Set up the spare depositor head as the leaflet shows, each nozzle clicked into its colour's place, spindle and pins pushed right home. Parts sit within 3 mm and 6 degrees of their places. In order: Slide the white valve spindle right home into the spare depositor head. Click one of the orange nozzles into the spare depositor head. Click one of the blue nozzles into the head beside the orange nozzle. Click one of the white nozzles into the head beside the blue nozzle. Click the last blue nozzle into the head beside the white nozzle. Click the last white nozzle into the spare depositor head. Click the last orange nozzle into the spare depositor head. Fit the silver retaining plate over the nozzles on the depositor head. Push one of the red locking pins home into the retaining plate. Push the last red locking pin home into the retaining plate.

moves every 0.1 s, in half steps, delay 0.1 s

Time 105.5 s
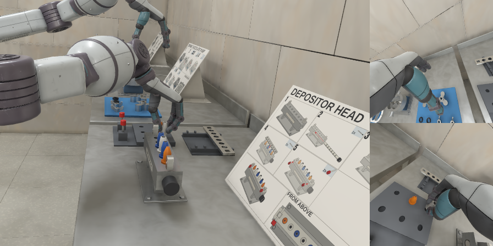C517 R490582515500600500597500523007t522544653i534571654m509572655e421535401 L468523589500600500415500447119t521513652i530370654m506370654e359510640

R498422452e480494472
R499430427e462500458
R498448408
R497462396
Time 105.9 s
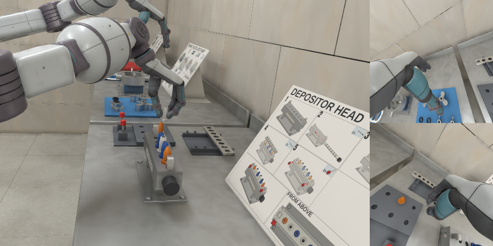C517 R489568501500600500597500523007t522544653i534571654m509572655e414535392 L468523589500600500415500447119t521513652i530370654m506370654e359510640

R497466394
R497468394
R497470394
R498470395
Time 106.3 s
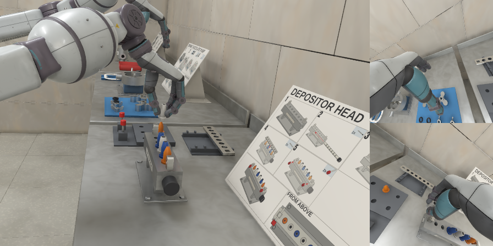C517 R489560478500600501597500523007t522544653i534571654m509572655e400539380 L468523589501600500415500447119t521513652i530370654m506370654e359510640

R499480400
R499510420
R499540447
R500548476e474508482
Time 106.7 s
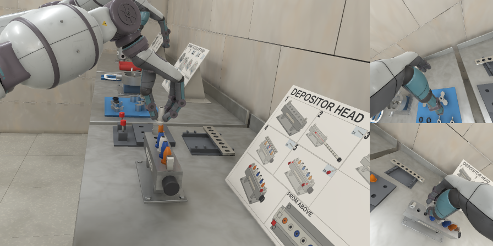C517 R489562460500600501597500523007t522544653i534571654m509572655e390543373 L468523588501600500415501447119t521513652i530370654m506370654e359510640

R500536493e486502491
R500518500e495500496
Re500500497
R501500502
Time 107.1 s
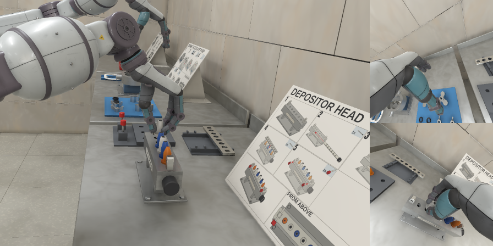C517 R489567460500600500597500523007t522544653i534571654m509572655e388543372 L468523589500600500415500447119t521513652i530370654m506370654e359510640

hold
hold
hold
R497506500500500497500t502517495i498491497m499491496
R497512500501500494500t503519494m499490496
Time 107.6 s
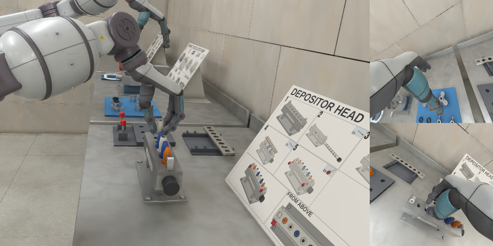C517 R489567460500600500597500523007t522544653i534571654m509572654e388543371 L468523589500600500415500447119t521513652i530370654m506370654e359510640

R499516498501500494500i498490497
R499516498
R499518498
R500518500
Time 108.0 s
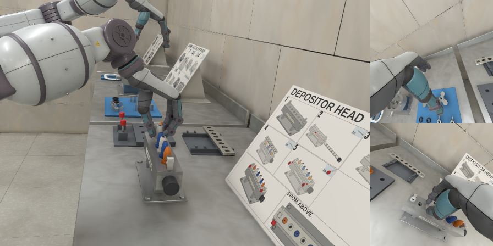C517 R488570459503600501597497523006t522544653i534571655m509571655e385544370 L468523589500600500415501447119t521513652i530370654m506370654e359510640

R500524500
R502530499
R502534499
R502532499
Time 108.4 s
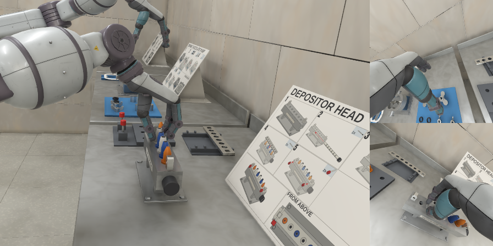C517 R488572459504600501597496523006t522544653i534571655m509571654e385545370 L468523589501600500415501447119t521513652i530370654m506370654e359510640

R502534499498500501500
hold
hold
R502524499
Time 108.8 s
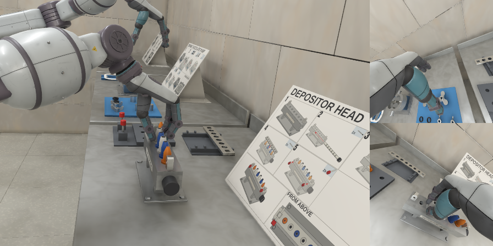C517 R488573459505600501597495523006t522545653i534571655m509571654e385545370 L468523589501600500415501447119t521513652i530370654m506370654e359510640

R502514499
R502506499
R502498499
R502498499t501519493
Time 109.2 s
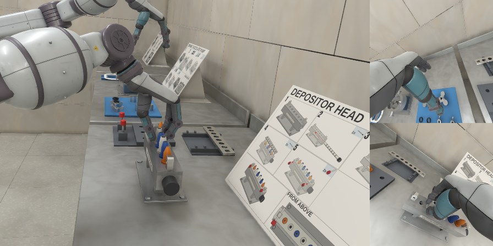C517 R488572459503600500597497523006t522544653i534571655m509571654e385545370 L468523589500600500415500447119t521513652i530370654m506370654e359510640

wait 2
R502498499t501510497i499495498m500495498
R502496499t500499500i500499500m500499500
R500494500i500501500m500501500
R500490500
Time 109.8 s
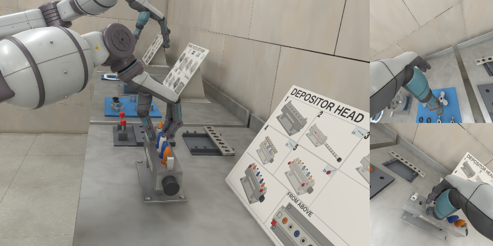C517 R489572459503600500597497523009t522542653i535572655m509572655e385545370 L468523589500600500415500447119t521513652i530370654m506370654e359510640

R500476500t500500499i500501500m500501500
R500458503i500501500m500501500
R498444518t500496500i499505500m500506500
R499444540t499492500i499509499m500509499
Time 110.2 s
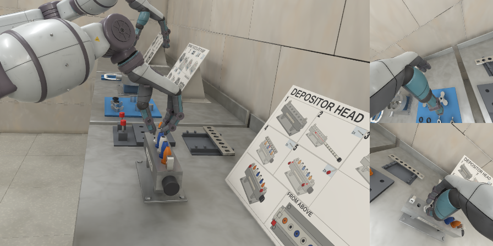C517 R488564461504600500597496523012t522542653i534574655m509574655e388544372 L468523588500600500415501447119t521513652i530370654m506370654e359510640

R500470572t499493501i499507500
R499502597500500503500i500504500m500504500
R498520610
R498522610e568478550
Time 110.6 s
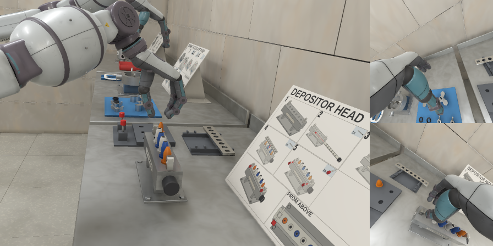C517 R488562479502600500597498522026t521535653i534581655m509582654e400538380 L468523589500600500415501447119t521513652i530370654m506370654e359510640

R497522608500500500500e566484554
R497522608e568484560
R500520609501500502500e567484565
R498520610e566486571
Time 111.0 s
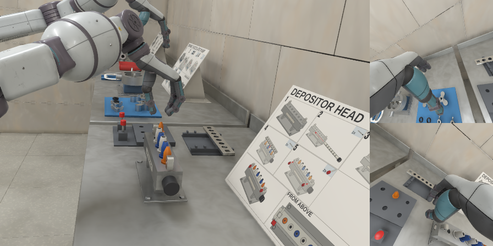C517 R487566503501600500597499522026t521535654i534581655m509582655e414535393 L468523588501600500415501447119t521513652i530370654m506370654e359510640

R497522608
R497522606500500500500
R498526593
R498530573500500500500
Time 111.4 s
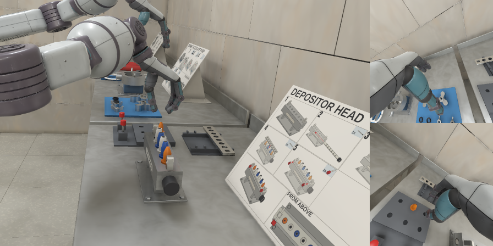C517 R487571525501600500598499522026t521535654i534581655m509582655e427531409 L468523589500600500415500447119t521513652i530370654m506370654e359510640

R499532540
R499528513e506514508
R500518500
hold
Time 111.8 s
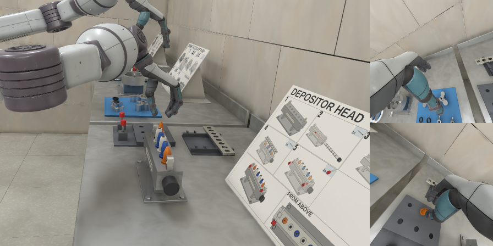C517 R486577530501600500598500522026t521535654i534581655m509582655e429533413 L468523588500600500415500447119t521513652i530370654m506370654e359510640

hold
hold
R500514500t500502500i500499500m500498500
R500530500500500503500
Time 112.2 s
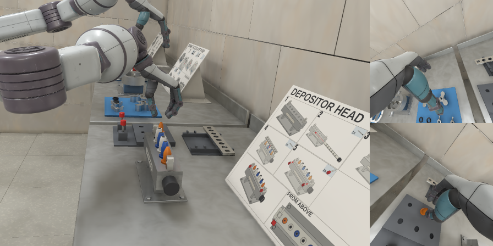C517 R486578531501600500598499522026t521535654i534581655m509581655e429533413 L468523589500600500415501447119t521513652i530370654m506370654e359510640

R502544499
R502548499
R500542500
R498532501
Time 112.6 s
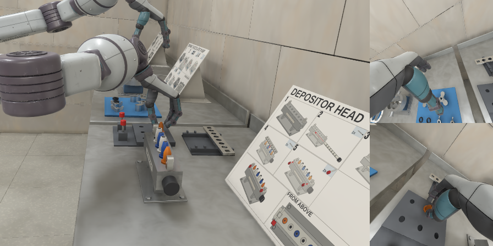C517 R487587530499600499598501522023t521536654i534580655m509580655e429535412 L468523589500600500415500447119t521513652i530370654m506370654e359510640

R500516500
hold
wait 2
R500500500t500504500i500496500m500496500
Rt500506500i500494500m500495500
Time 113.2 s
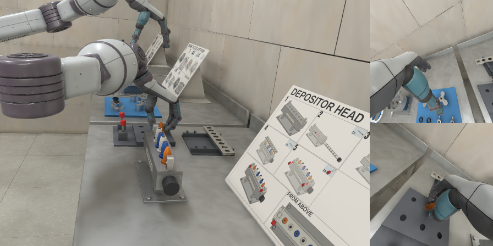C517 R487589530500600500598501522023t521536654i534580655m509580655e429536412 L468523589500600500415501447119t521513652i530370654m506370654e359510640

Ri500494500m500495500
Rt500505500i500494500m500495500
Rt500505500i500494500m500495500
Rt500500499i500494500m500495500
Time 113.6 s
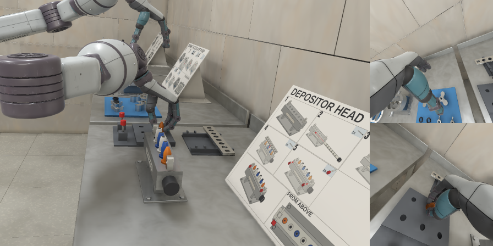C517 R486589530499600500598501522011t522542654i534573655m509574655e429536412 L468523589500600500415501447119t521513652i530370654m506370654e359510640

Rt500504499i500498499m500499499
Rt501509497i499497498m500497498
Rt501515496i499496498m500496498
Rt501515496i498494498m499494498
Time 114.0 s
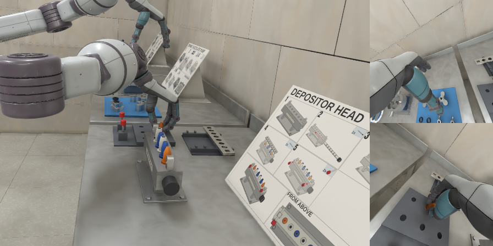C517 R487589530499600500598501522009t522543653i534571655m509572655e429536412 L468523589500600500415500447119t521513652i530370654m506370654e359510640

R500494500t501514496m499494497
R500486500i498493498
R500474500
R500462497e499498498
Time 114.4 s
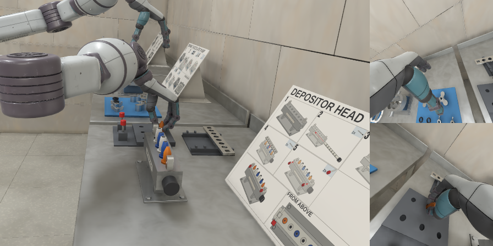C517 R486587530499600500598501522007t521544653i533572655m509572654e429535412 L468523589500600500415500447119t521513652i530370654m506370654e359510640

R500450483
R499442461
R499442437
R499452417
